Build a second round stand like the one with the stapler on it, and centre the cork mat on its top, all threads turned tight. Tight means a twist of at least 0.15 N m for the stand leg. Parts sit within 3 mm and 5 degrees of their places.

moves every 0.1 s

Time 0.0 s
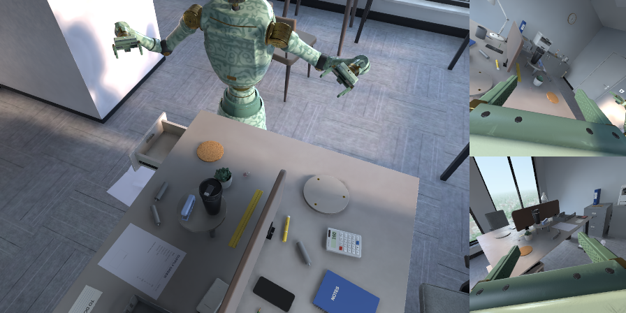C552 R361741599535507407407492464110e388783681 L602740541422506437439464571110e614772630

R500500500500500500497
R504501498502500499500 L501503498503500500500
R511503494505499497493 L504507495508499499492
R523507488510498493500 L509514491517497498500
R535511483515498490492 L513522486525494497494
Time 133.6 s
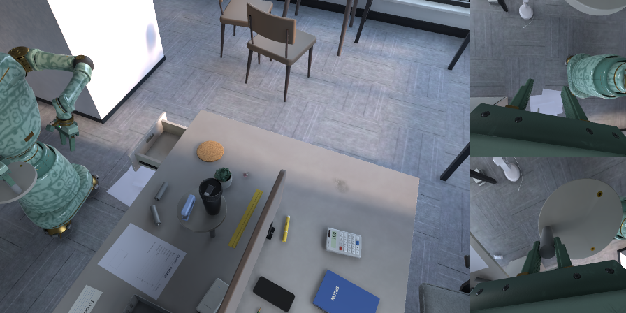C552 R271770424500600500418500558025e211733390 L302785485480594473419500559054e312737573

B499495501
B499495501
B500496500
B500496500
B500496501
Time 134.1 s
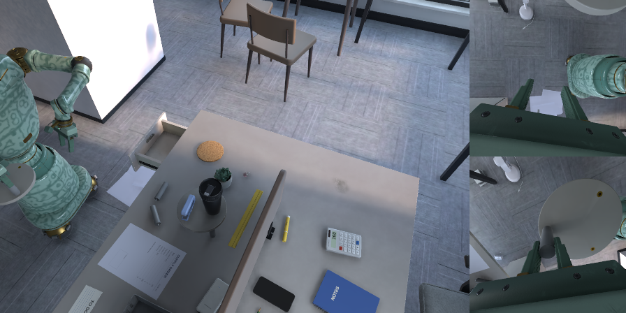C552 R270770422500600500418500558025e210733388 L301785483480594473419500559054e311737571

B500496501
B500497500
B500497500
B500497501
hold
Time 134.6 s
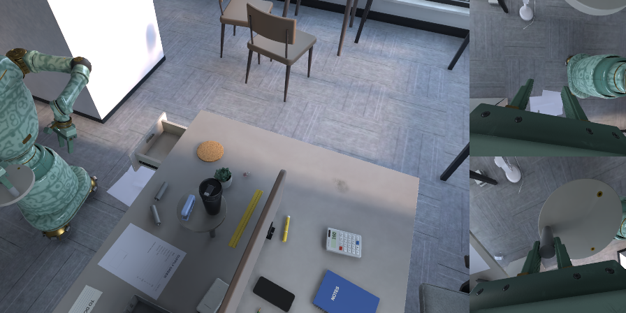C552 R270770421500600500418500558025e210733386 L301785482480594473419500559054e311737570

B500498500
hold
B500498501
hold
hold
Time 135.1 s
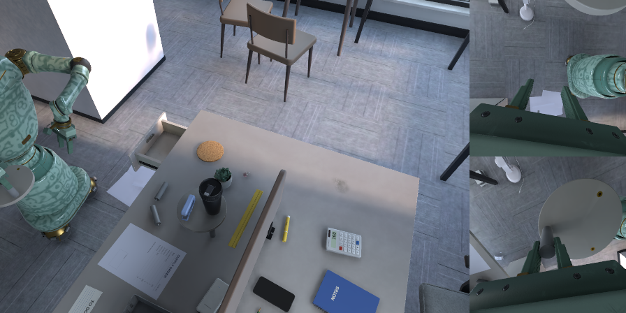C552 R270770420500600500418500557025e210733385 L300785481480594473419500559054e310737569

hold
B499493501
B499481503
B499469505
B499462506
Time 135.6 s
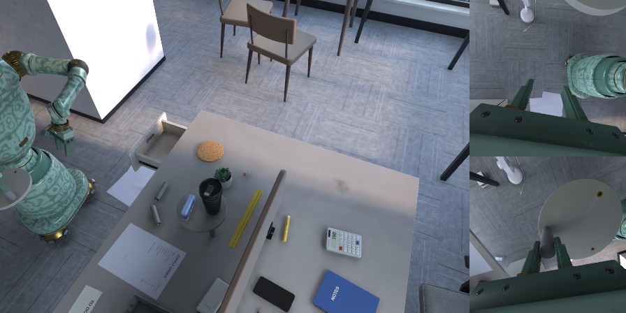C552 R269770414500600500418500557025e209733378 L298785475480594472419500558054e308737563

B498462507
B498468506
B499480504
hold
B503499501
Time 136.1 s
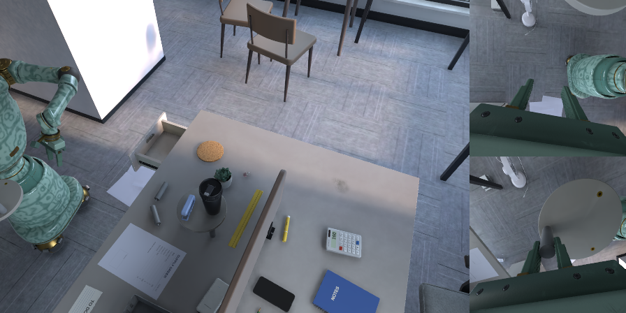C552 R266770401500600501417500555025e207733366 L295785463481594472418500557054e303737552

B507499502
B511498503
B514498504
B517497506
B520496507
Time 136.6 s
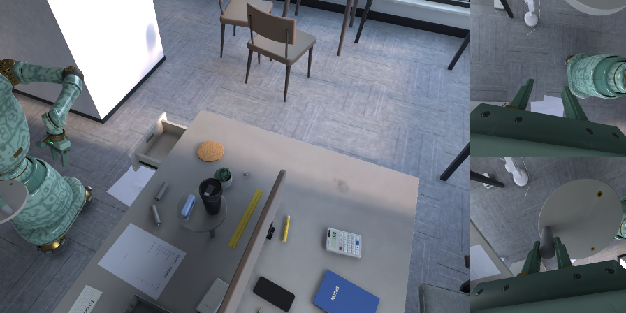C552 R273770400500600500416500554025e215733363 L301785463481594472417500555054e308737551

B521496507
B522496507
B522496507
B521496507
B520496507
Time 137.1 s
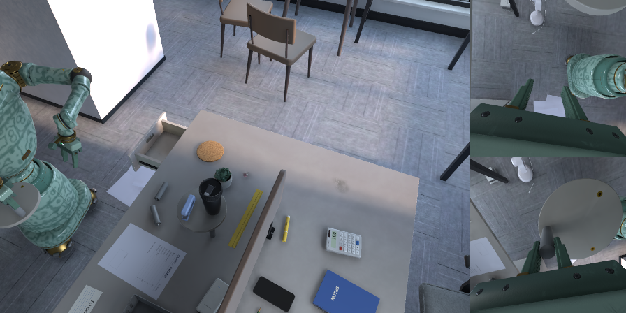C552 R286770398500600500415500552025e230733359 L312785461482594471415500553054e318737549

B518496506
B515497505
B511498504
B508499503
B505499502
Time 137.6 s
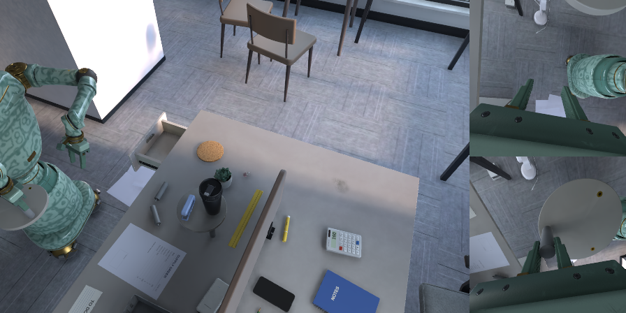C552 R296770396500600500414500550025e239733357 L321785460482594471414500552054e324737548

hold
hold
hold
hold
hold
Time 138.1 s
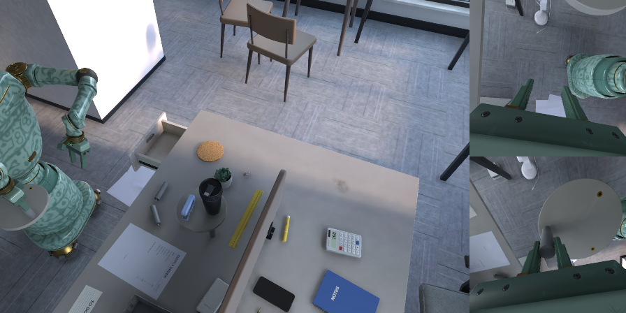C552 R297770396500600500413500550025e240733357 L322785460482594471414500551054e324737548

hold
B502499501
B506499502
B510498503
B514497504
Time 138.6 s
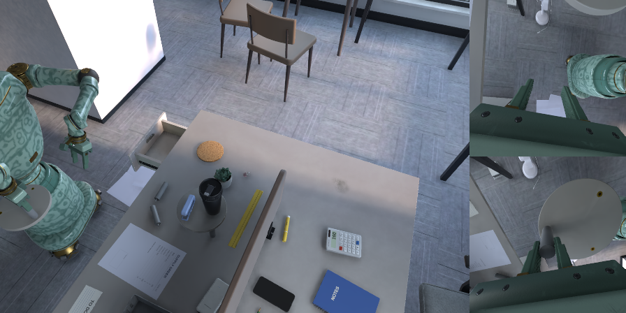C552 R300770396500600500413500549025e243733356 L325785459483594471414500551054e326737548

B517496506
B519496507
B521495507
B521495507
B521495508
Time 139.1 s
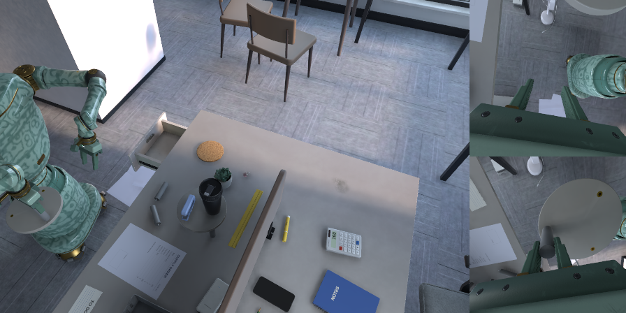C552 R313770393500600500412500547025e256733352 L336785458483594470413500549054e335737546

B520496507
B519496506
B516496505
B513497505
B510498504
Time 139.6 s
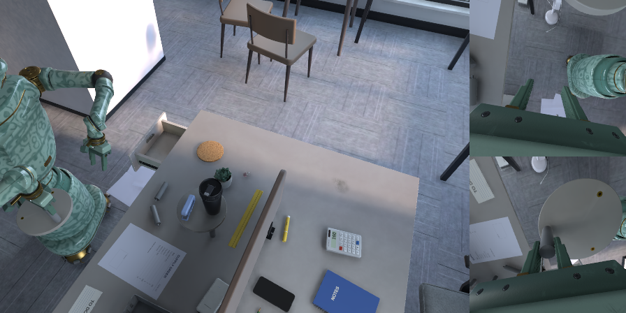C552 R324770392500600500411500545025e269733350 L345785457484594470412500547054e342737546

B505499502
hold
B501500500
B502499500
B503499501
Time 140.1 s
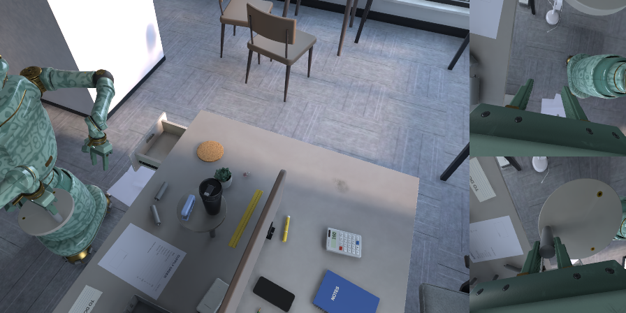C552 R325770392500600500411500545025e271733349 L347785457484594470411500546054e344737545

B504499502
B505499502
B505499502
B506499502
B507498502
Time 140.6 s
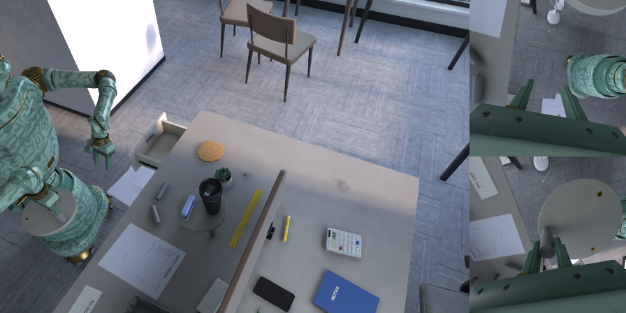C552 R329770392500600500410500544025e274733349 L350785457484594470411500546054e346737545

B508498502
B509498503
B510498503
B510498504
B510498504
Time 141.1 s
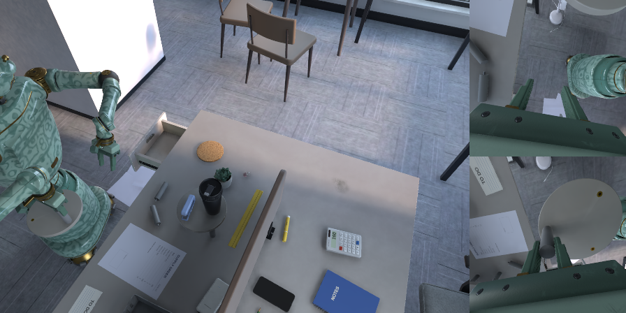C552 R335770391500600500410500543025e281733347 L355785456485594470410500545054e350737545

B510497503
B510497503
B510498504
B510498504
B510498503
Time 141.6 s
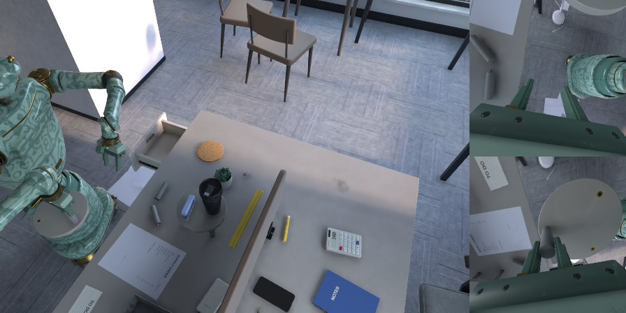C552 R342770391500600500409500542025e288733346 L361785456485594469410500543054e355737544

R499498500 B510498503
B510498503
B509498503
B509498503
B508498503
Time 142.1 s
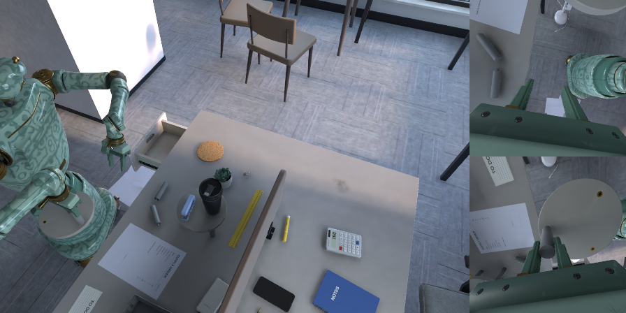C552 R348770390500600500409500541025e295733345 L366785456485594469409500542054e359737544

B507498503
B507498502
B506499502
B505499502
B504499502
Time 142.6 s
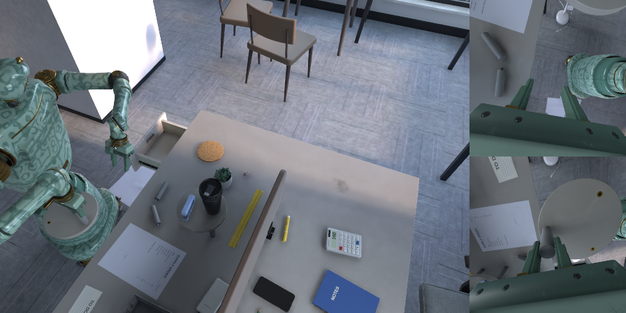C552 R352770390500600500408500540025e299733344 L369785456486594469409500542054e362737544

B503499501
hold
hold
hold
B501500500
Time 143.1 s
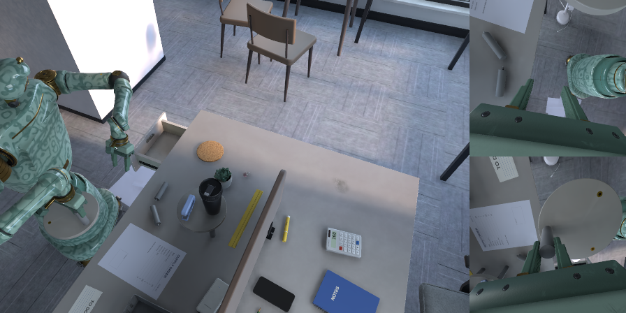C552 R352770389500600500408500540025e300733344 L370785455486594469409500542054e362737544

hold
B501500501
B502500501
hold
B502499500
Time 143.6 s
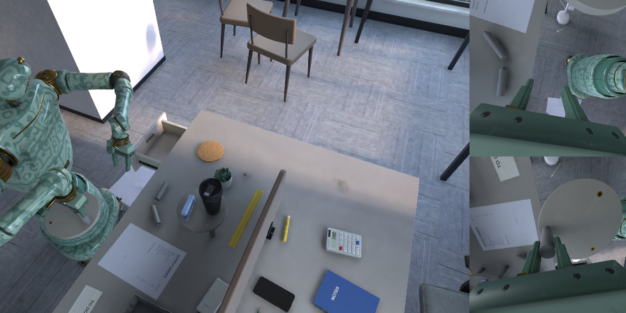C552 R353770390500600500408500540025e301733344 L371785456486594469409500541054e363737544

B503499501
B503499501
B503499501
B503499501
B503499501
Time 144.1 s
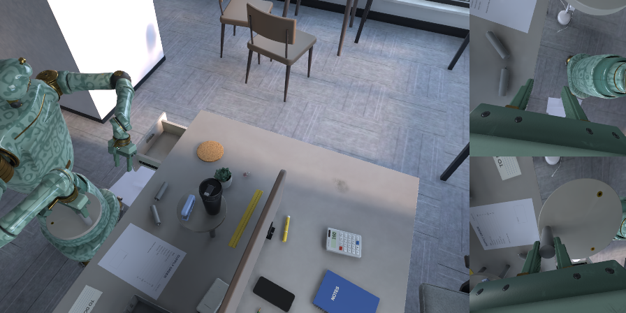C552 R355770389500600500408500540025e303733343 L372785455486594469409500541054e364737543

B504499502
B504499502
B504499501
B505499501
B505499502
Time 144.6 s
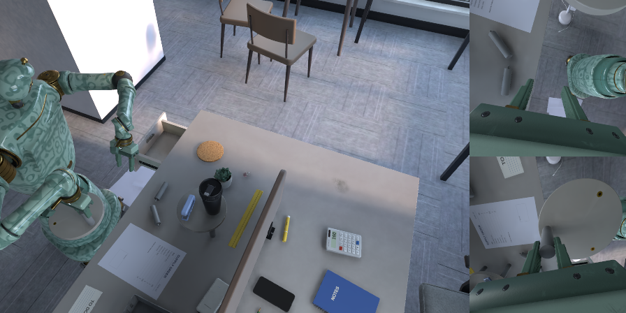C552 R358770389500600500408500539025e306733343 L375785455486594469409500541054e366737543

B505499502
B505499502
B505499502
B505499502
B505499501
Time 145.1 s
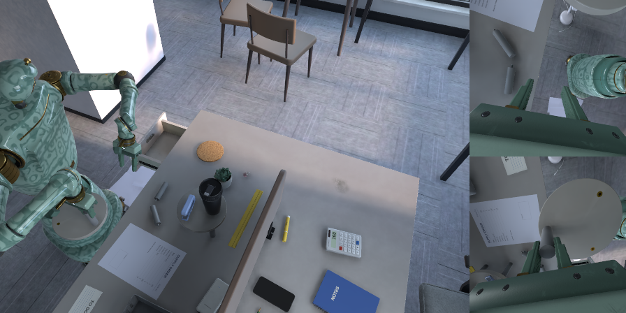C552 R362770389500600500408500538025e310733342 L378785455486594469408500540054e369737543

B505499501
B505499502
B505499502
B506499502
B506499502
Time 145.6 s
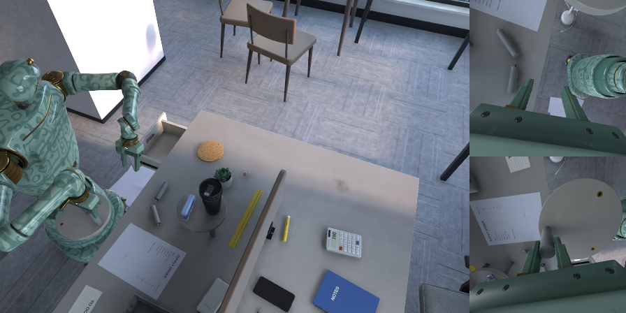C552 R365770389500600500407500538025e314733342 L381785455486594469408500539054e371737543

B505498502
B505498502
B505499501
B504499501
B504499502
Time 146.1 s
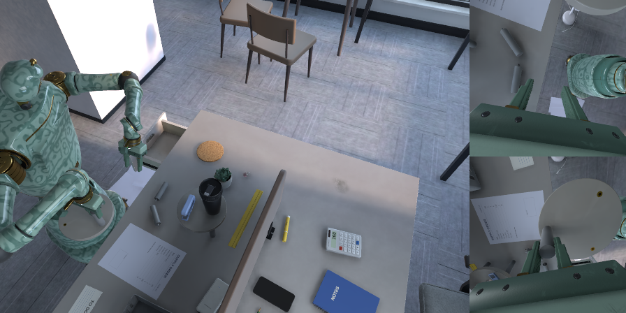C552 R368770389500600500407500537025e317733341 L384785455487594469408500539054e373737543

B504499502
B504499501
B504499501
B504499501
B504500501
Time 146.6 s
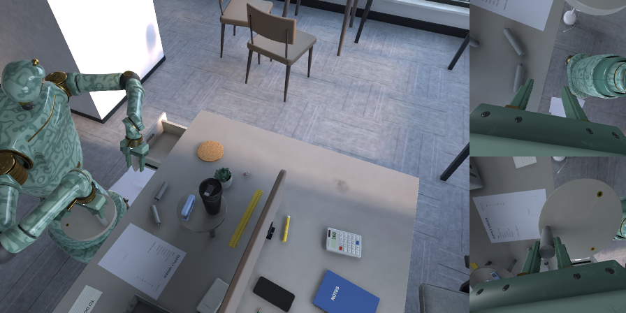C552 R370770388500600500407500537025e320733341 L386785455487594469408500538054e375737543

B503500501
B503499501
hold
B502500501
B502500501
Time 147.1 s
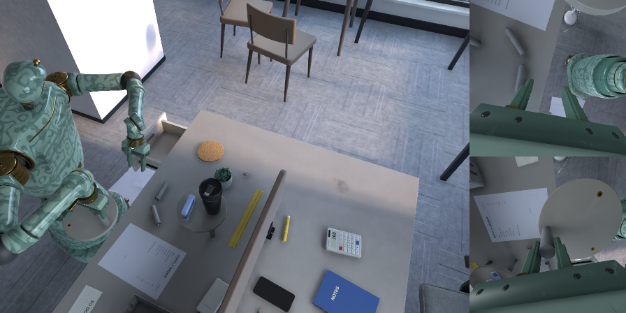C552 R372770389500600500407500536025e322733341 L387785455487594469407500538054e376737543

hold
B501499500
hold
hold
B501500501
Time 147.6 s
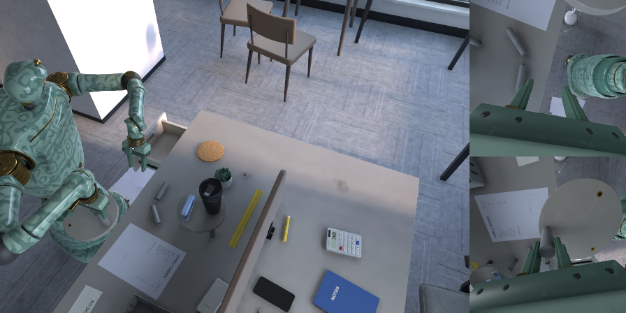C552 R373770388500600500407500536025e322733341 L388785455487594469407500538054e377737543

B504499502
B509498503
B513497504
B516497506
B519496507
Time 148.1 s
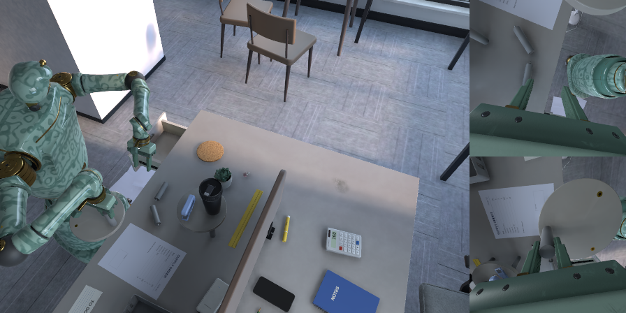C552 R380770389500600500406500535025e330733340 L394785455487594468407500536054e381737543

B520495507
B521495507
B521496507
B521496507
B519496507
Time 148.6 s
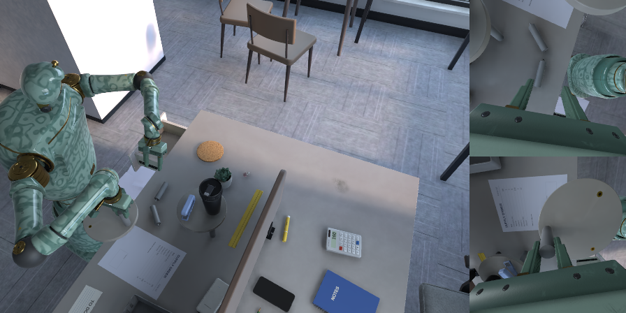C552 R394770389500600500405500532025e345733339 L406785456488594468406500534054e390737543

B517496506
B513497504
B509498503
B505499502
hold
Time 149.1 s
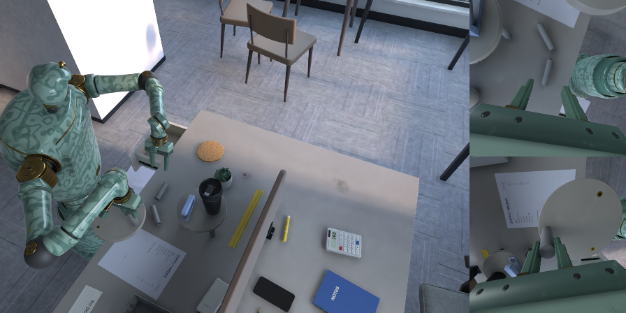C552 R401770389500600500405500531025e353733338 L412785456489594468405500533054e396737543

hold
L498506499
L498515498
L498528497
L497538495
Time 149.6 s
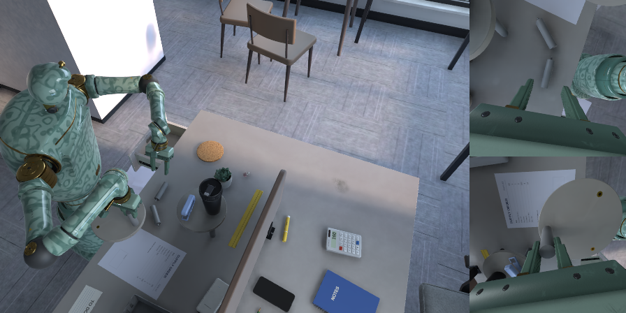C552 R400770389500600500405500531025e353733338 L411794455489594468405500533054e396741542

L496542494
L496541495
L496531496500501499500
L497520498
L499509499
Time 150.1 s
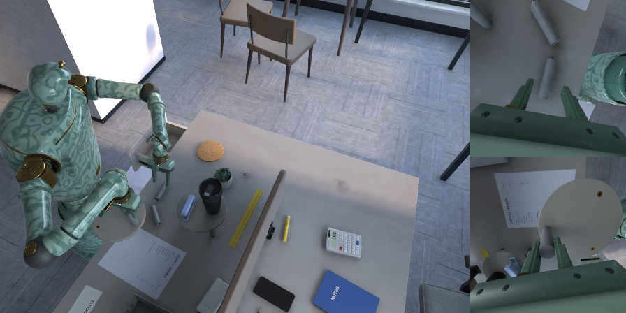C552 R400770389500600500405500531025e353733338 L410811452489594468406500533054e395751540

hold
hold
hold
L498504498
L496511496500501500500
L495519493500502500500
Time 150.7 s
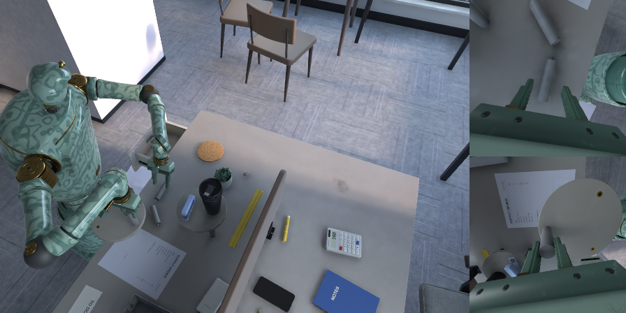C552 R400770389500600500405500531025e353733338 L409814451488594468406500534054e395753538

L495523492500502500500
L495522493
L496517494
L498511496
L499505498
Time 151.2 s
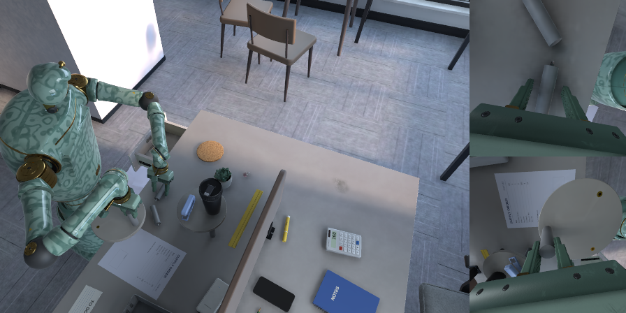C552 R400770389500600500405500531025e353733338 L407824448488594468407500536054e393759534

L499502500
hold
hold
L499499500500500500460
L499499500500500500460
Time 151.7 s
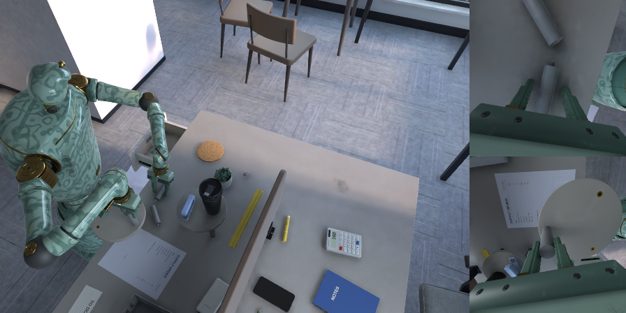C552 R400770389500600500405500531025e353733338 L407825448488594468406500535054e393760533

L499499500500500500460
L500499500500500500475
hold
hold
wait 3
L500495502
